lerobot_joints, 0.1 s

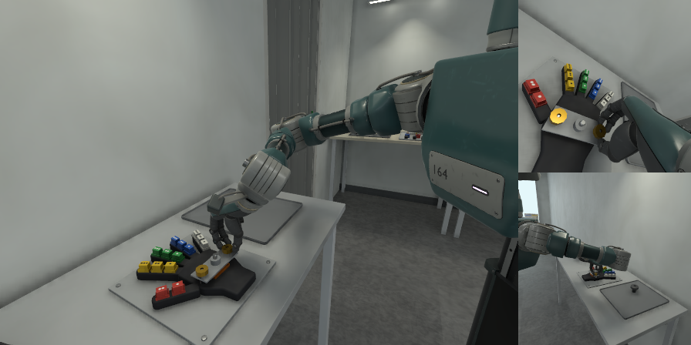R joints 68 44 -87 123 36 -108 117, 473 -146 65, 2 -3 -100, 73 -68 4, 17, tips 9 28 123, 25 64 125, 5 57 123, -10 43 56, -22 42 51. Torso joints 721. Base. Camera 385 355 407, 2 -95 -31, -100 -1 -3
{"j1.pos": 68.0, "j2.pos": 43.7, "j3.pos": -87.4, "j4.pos": 122.6, "j5.pos": 35.8, "j6.pos": -108.3, "j7.pos": 116.6, "grip.pos": 18, "thumb_x.pos": 9.0, "thumb_y.pos": 28.5, "thumb_z.pos": 123.0, "index_x.pos": 24.9, "index_y.pos": 64.2, "index_z.pos": 125.2, "middle_x.pos": 5.3, "middle_y.pos": 56.7, "middle_z.pos": 123.0, "ring_x.pos": -9.9, "ring_y.pos": 43.0, "ring_z.pos": 56.1, "little_x.pos": -21.8, "little_y.pos": 41.9, "little_z.pos": 51.1, "t1.pos": 721.3, "forward.pos": 0.0, "left.pos": 0.0, "turn_left.pos": 0.0}

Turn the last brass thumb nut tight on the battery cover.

{"j1.pos": 69.0, "j2.pos": 46.9, "j3.pos": -88.5, "j4.pos": 125.5, "j5.pos": 33.2, "j6.pos": -102.2, "j7.pos": 109.8, "grip.pos": 35, "thumb_x.pos": 13.0, "thumb_y.pos": 22.5, "thumb_z.pos": 124.0, "index_x.pos": 23.8, "index_y.pos": 71.1, "index_z.pos": 125.4, "middle_x.pos": 6.3, "middle_y.pos": 73.7, "middle_z.pos": 125.0, "ring_x.pos": -9.9, "ring_y.pos": 42.0, "ring_z.pos": 60.1, "little_x.pos": -20.8, "little_y.pos": 39.9, "little_z.pos": 56.1, "t1.pos": 721.5, "forward.pos": 0.0, "left.pos": 0.0, "turn_left.pos": 0.0}
